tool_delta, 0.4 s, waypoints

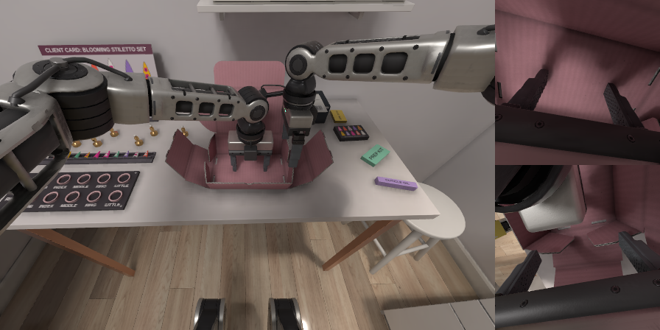R 111 359 363, 0 99 -13, 0 13 99, 110. L 8 437 362, 0 100 1, 100 0 0, 80. Base. Head 0 50. Camera 452, 0 76 64, 100 0 0

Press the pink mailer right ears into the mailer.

R500497521495500499489 L499498514500499500501 B500500500 E500495
